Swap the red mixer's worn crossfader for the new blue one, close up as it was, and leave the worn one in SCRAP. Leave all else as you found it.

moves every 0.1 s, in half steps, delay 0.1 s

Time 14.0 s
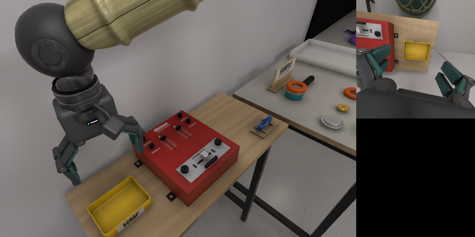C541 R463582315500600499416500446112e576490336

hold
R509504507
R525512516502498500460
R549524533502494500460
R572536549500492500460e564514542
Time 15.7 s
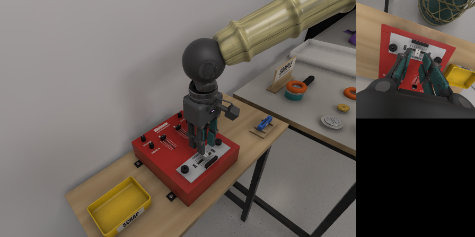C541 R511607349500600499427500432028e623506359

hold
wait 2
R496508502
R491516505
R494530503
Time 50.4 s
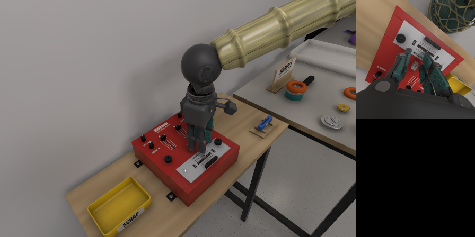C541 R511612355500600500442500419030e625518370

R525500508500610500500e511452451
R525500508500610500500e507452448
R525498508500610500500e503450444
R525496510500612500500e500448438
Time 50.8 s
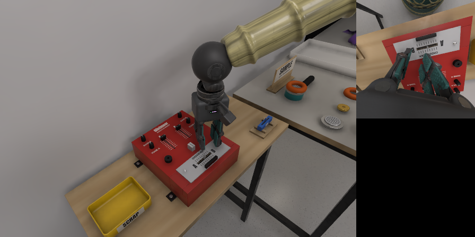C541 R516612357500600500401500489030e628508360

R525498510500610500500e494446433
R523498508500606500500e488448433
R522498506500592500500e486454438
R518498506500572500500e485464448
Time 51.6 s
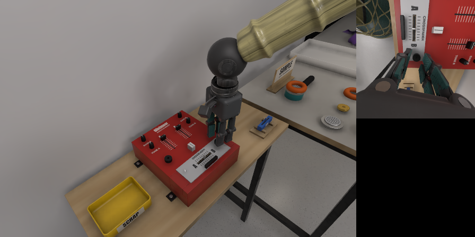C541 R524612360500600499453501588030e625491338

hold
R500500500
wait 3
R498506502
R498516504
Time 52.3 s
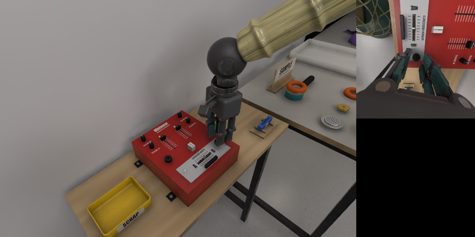C541 R524612360500600499453501588030e625491338

R500524502
R500524500
R500516500
R500506500502500500479
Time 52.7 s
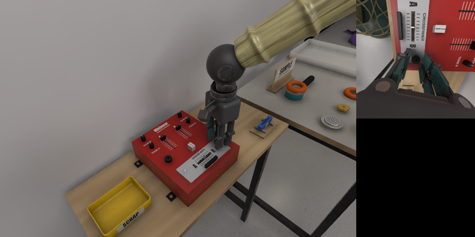C541 R524616360500600499453501588030e622492340

R500500500e504502502
Re506504505
hold
R498498500500492500500
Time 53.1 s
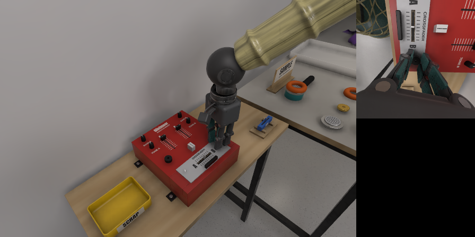C541 R524617360500600500453500588020e622492340

R498498500500452500500
R498498500500408500500e542552562
R498500498498388500500
R498500498498384500500e545570573
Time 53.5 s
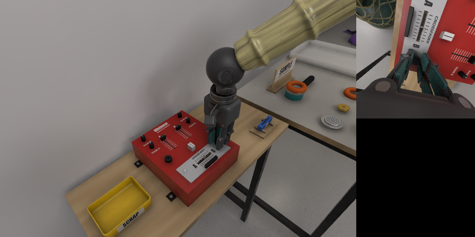C541 R524617360501600501425500566020e626497347

R498500496498384500500
R500500496498386500500e532566561
R501500494498388500500e527564557
R501500494498388498500
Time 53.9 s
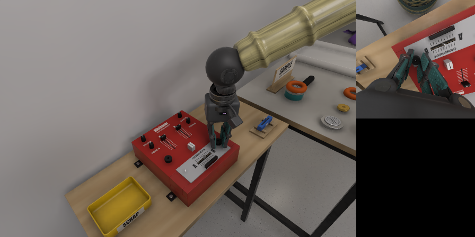C541 R524617361500600501401500486020e634511360

R503500494498388498500e518556542
R503500494498390498500
R502500496498390498500e515552538
R502500496500390498500
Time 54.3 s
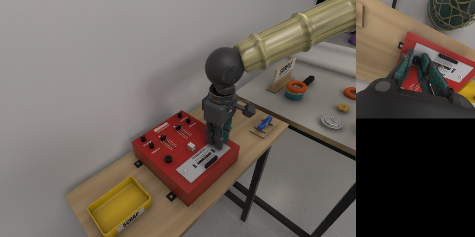C541 R523617361500600500443500418020e638522369

R504500496500390498500e511546529
R504500496500390498500
R504500498498390498500e508542525
R504502498500392498500
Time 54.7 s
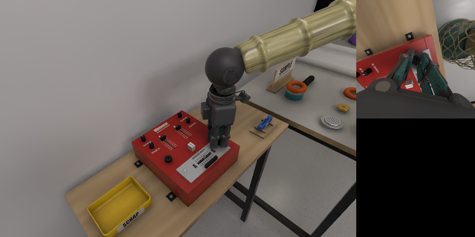C541 R523617360500600500512501401020e640532376

R502502500500394498500e504538522
R502502500500396498500
R502502500500396498500e504532518
R500502498500394500500
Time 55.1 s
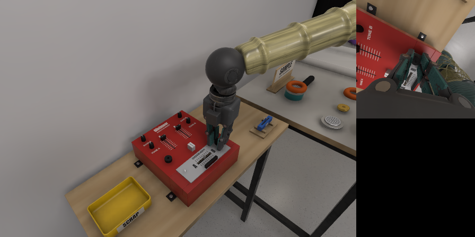C541 R524617360500600500585500447019e641540380

R498502498500394500500e502534518
R498500498498396500500
R498500498498396500500e500532516
R498502498500394500500
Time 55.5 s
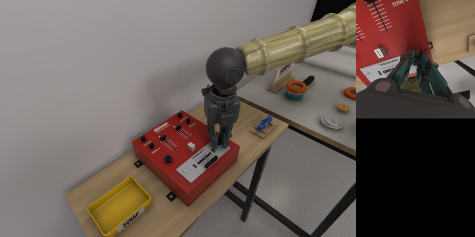C541 R524617361500600500597500523018e641546384

R498502498500394500500e499530514
R498502498500422500500
R498502496500466500500
R498502496500492500500
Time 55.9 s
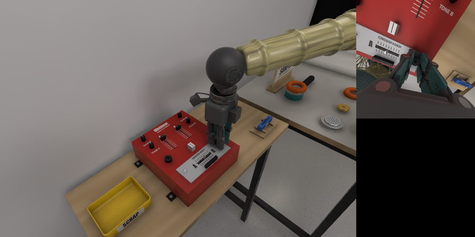C541 R524617361500600500559500581018e641552386

hold
R500500500
hold
hold
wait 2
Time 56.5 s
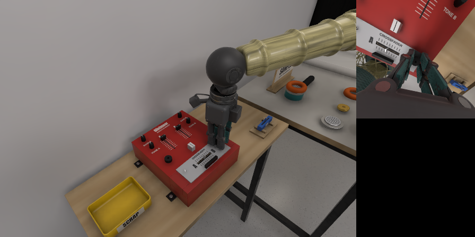C541 R524617361500600500556500583018e641552386

R498500498500500500512
hold
hold
R500498500
R500500500500520500500
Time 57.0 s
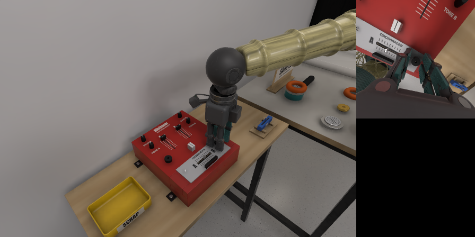C541 R524617361500600500556500583030e641552386

R498500498500560500500
R498500498500590500500e499478492
R498500498500600500500
R500500500500602500500e499474488
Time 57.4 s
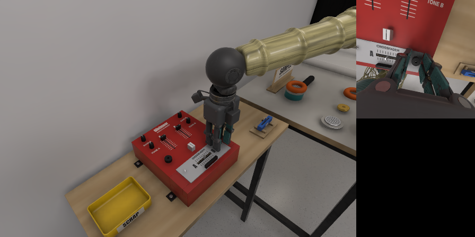C541 R524617360500600500583500555030e641549385

R500500500500602500500
R500498500500604500500e500472484
R500498500500604500500
R500500500500606500500e498470484
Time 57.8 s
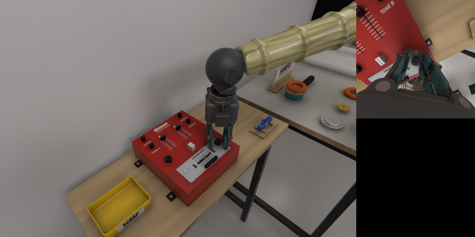C541 R524617360500600500598500481030e641543382

R500498498500606500500
R500498498500606500500e498466482
R500500500500608500500
R500500500500608500500e494464479
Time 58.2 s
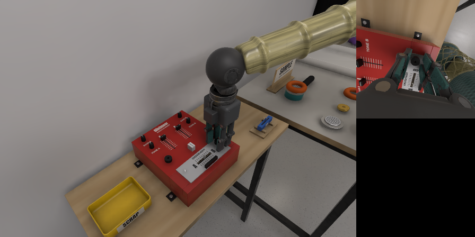C541 R524617360500600500563500422030e641536378

R500498500500606500500
R500498500500606500500e492460473
R500500500500608500500e491460471
R500500500500608500500e489456469
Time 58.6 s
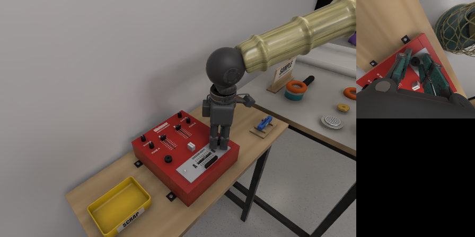C541 R524617360500600500476500403030e639527373

R500498500500606500500e487452467
R500498500500608500500e483450462
R500498500500610500500e482448458
R500498500500612500500e478444454
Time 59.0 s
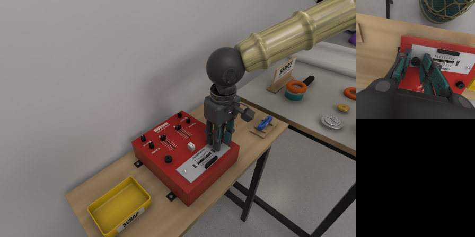C541 R524617360500600500413500451030e637517365

R500498500500616500500e473440447
R500498500500618500500e467438441
R500498500500618500500e462436436
R500498500502596500479e465448444
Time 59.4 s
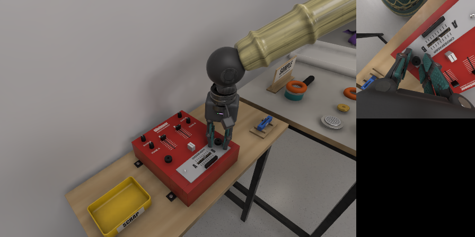C541 R524617360500600499406500535030e631504354

R500498500502548500500
R500500500500512500500
hold
R500500500500476500500
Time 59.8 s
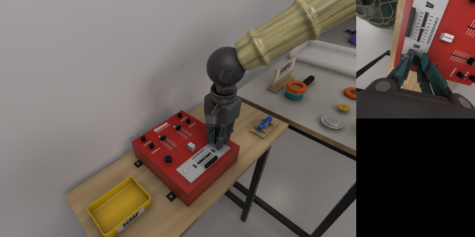C541 R524617360500600500431500572019e626497346

R500500498500430498500e526540543
R500500498500394498500
R500500498498382500500e538568566
R500500498498382500500e536570566
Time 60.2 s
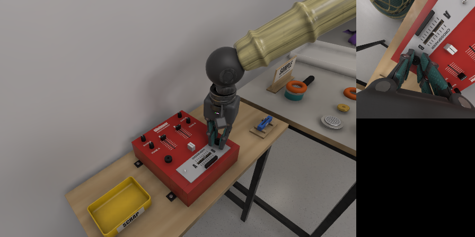C541 R524617360500600501406500534019e631504353

R502500496498382500500
R502500496500384500500e524560548
R502500496500388500500
R502502496498390498500e516554540
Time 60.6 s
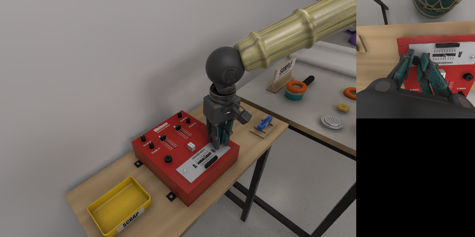C541 R524617361500600501413500450019e637517365

R504502496498392498500
R504502498500392498500e513550533
R504502498500390500500
R504502498498390498500e509544529
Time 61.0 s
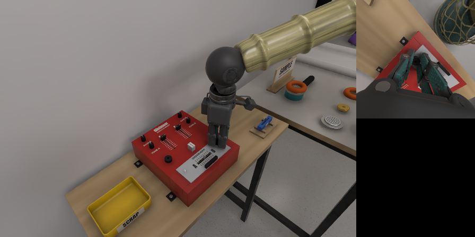C541 R524617361500600501476500403018e639527373

R504502498500392498500
R504502498500392498500e506540523
R504500498500390498500
R504500498500390498500e506540523
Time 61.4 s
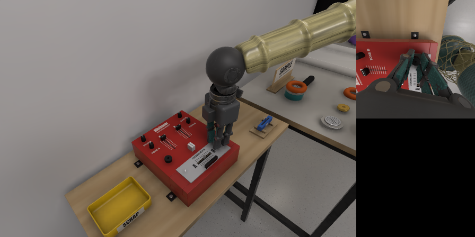C541 R524617360500600500546500411018e641536378

R504500498500392498500
R504500498500394500500
R502500498500394498500e502532516
R502500498500396498500
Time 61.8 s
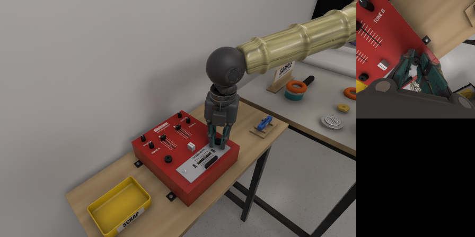C541 R524617360500600500596501472018e642543382

R502500498498396498500e502532516
R502500498500396498500
R502500498500396500500e501528512
R502500498500414500500
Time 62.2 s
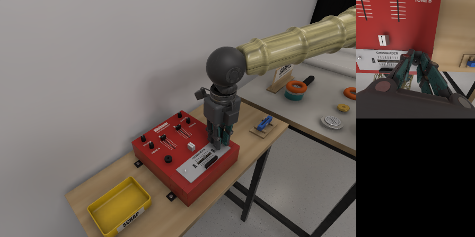C541 R524616361500600500583500556018e642549385

R502500498500456498500
hold
R502500496500498500500
hold
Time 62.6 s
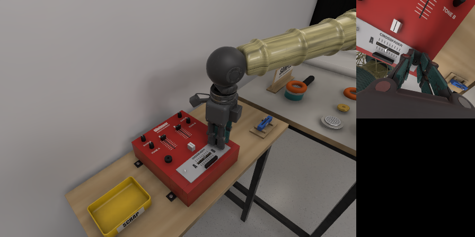C541 R524616361500600500556500583018e642552386

hold
R500500498500500500500
hold
hold
hold
R500500500
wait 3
R500500500500500500512
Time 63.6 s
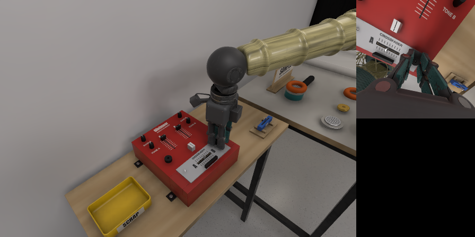C541 R524616361499600501556500583018e642552386

hold
hold
hold
R498498498500506500500
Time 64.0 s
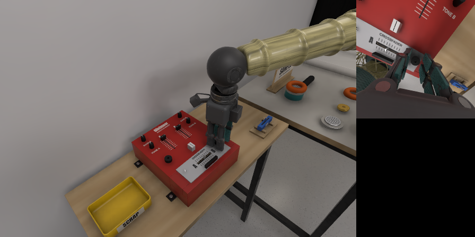C541 R524617361499600500556500583031e642552386

R500500498498542498500
R502500498498580498500e499480492
R500500498500598500500
R500500498502602500500e501474488
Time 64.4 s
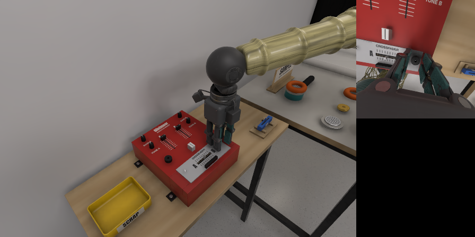C541 R525617360500600500584500554030e642550385

R498500498500602500500
R498500500500602500500
R500498500500604500500e500470484
R500498500500606500500
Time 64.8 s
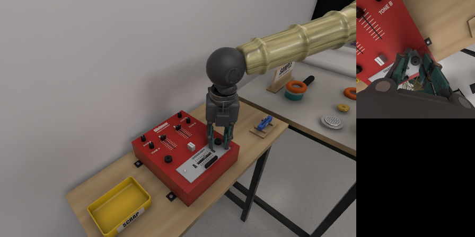C541 R524617360500600500598500479030e641543382

R500500500500606500500e498470484
R500498500500606500500
R498500500500608500500e496466480
R500498500502608500500
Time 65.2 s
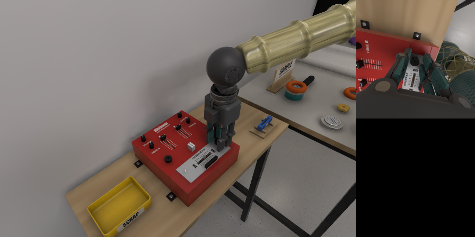C541 R524617360500600500561500421030e641536378

R500500500500606500500e494462477
R500498498500606500500e492462477
R500500500500608500500
R498498500500608500500e489456471
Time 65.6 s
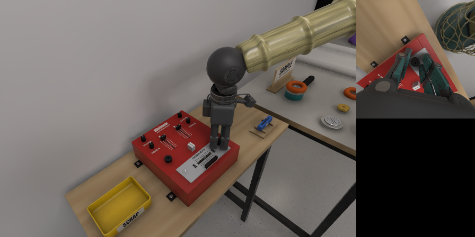C541 R524617360500600500474500403030e640528373

R498498500500606500500
R500500502500608500500e485454466
R500498500500610500500
R500498500500612500500e478446456
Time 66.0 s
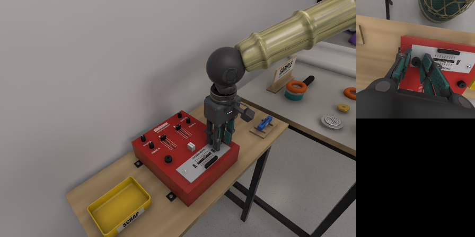C541 R524617360500600500417500444030e637518366

R498498500500614500500e474444451
R500500500500616500500e469440445
R500498500500618500500e464436436
R500498498502610500478e462440436
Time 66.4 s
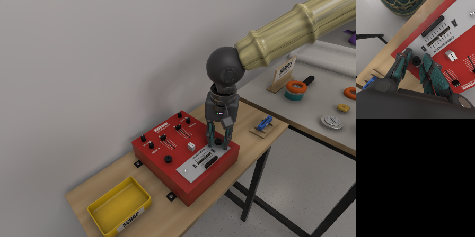C541 R524617360500600499407500537030e632505355

R500498500502568500500
R500498500500524500500
hold
R502500502500490500500
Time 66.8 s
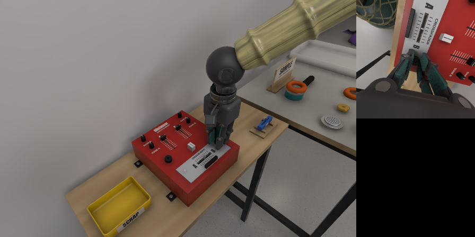C541 R524617360500600500431500572018e626496346

R502500500500448500500e521530532
R502500500500404498500e537554558
R502500500500384500500
R502500500500380500500e536568564
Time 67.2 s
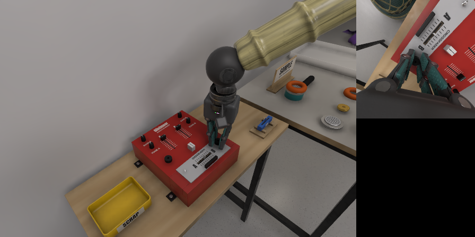C541 R524617360500600500405500533018e630502352

R502500500500382498500e530568561
R502500498500384498500
R502500498500386500500e522558546
R502500498498388500500
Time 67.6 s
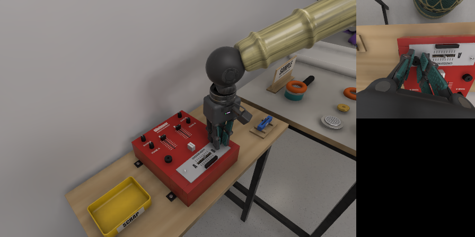C541 R524617360500600500409500458018e636515364

R502502498498390498500e514554540
R502500498500390498500
R502500498500390500500e513548531
R502500498500390500500
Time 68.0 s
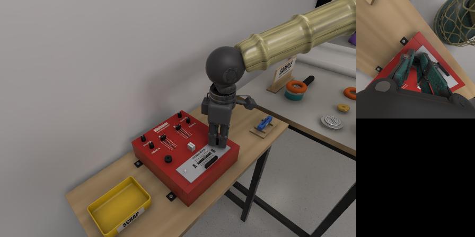C541 R524616360500600500479500402017e639526372

R502500498500390500500e508546527
R502500498500390498500
R502500498500390498500e506540523
R502500498500392500500
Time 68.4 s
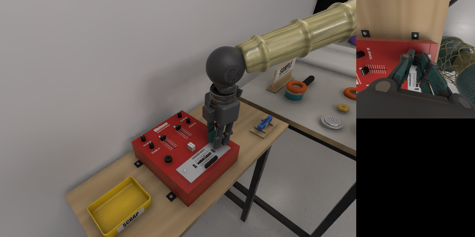C541 R524616361500600500556500417017e641535378

R502500498500392500500e506538521
R502500498500392500500
R502500496500394498500e502534518
R502500496500394498500
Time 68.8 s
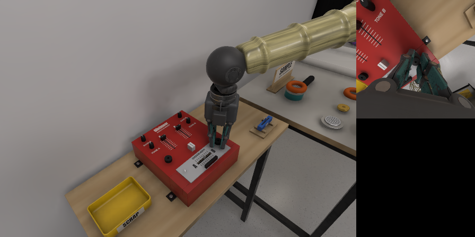C541 R524616361500600500599500483017e642542382

R502500496500394500500
R502500496500396500500e503532514
R502500496500396498500
R502500496500402498500
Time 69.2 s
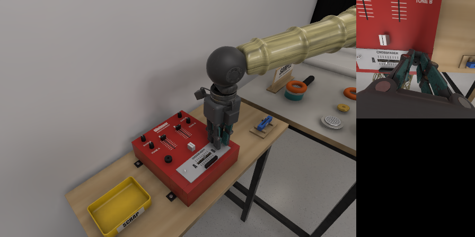C541 R524616361499600500582500557017e642549385

R502500496500438498500e501520508
hold
hold
R502500496498498498500
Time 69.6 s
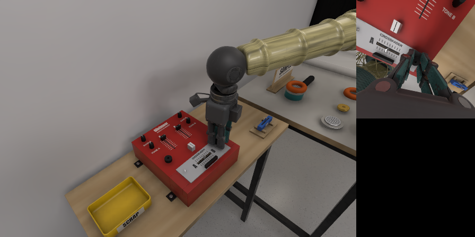C541 R524616361499600500556500583017e642552386

hold
hold
R500500498500500500500
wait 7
R500500500500500500512
hold
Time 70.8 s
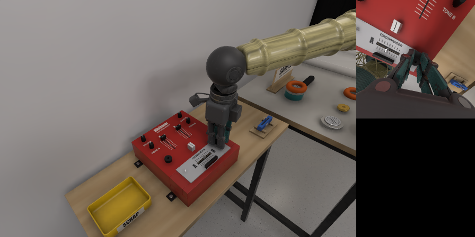C541 R524616361499600500556500583017e642552386

hold
hold
hold
R500498498500526500500
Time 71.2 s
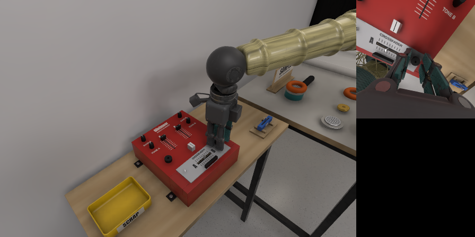C541 R524616361500600500556500583030e642552386

R502500498500566500500
R502500496500594500500e501476488
R500500498500602500500
R500500500500602500500e497474488
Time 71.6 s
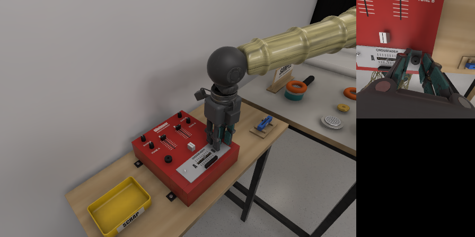C541 R525616360500600500590500543030e642549385

R500498500500602500500
R498500500500602500500e497472486
R498500500500604500500
R500500500500606500500e498470484
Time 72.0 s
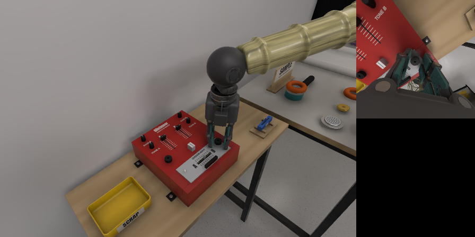C541 R524617360500600500595500468030e642543382

R500498498500608500500
R500498498500606500500e496466482
R498498500500606500500
R500500502500608500500e494464479
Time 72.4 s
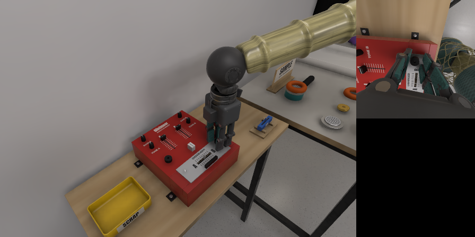C541 R524617360500600500542500409030e641535378

R500500500500608500500
R500500500500608500500e492460473
R498498500500606500500
R498498500500606500500e489456471
